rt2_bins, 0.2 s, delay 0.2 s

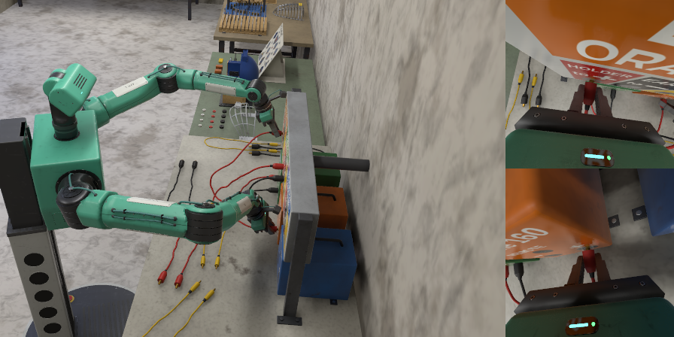R 723 -194 49, 56 11 -82, -32 -88 -34, 22. L 847 147 254, 46 -16 -88, -33 -94 0, 22. Base. Camera 167 -1456 1287, 28 77 -58, 95 -30 7

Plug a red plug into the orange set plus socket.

0 132 126 128 128 128 128 255 132 126 127 128 128 128 255 128 128 128
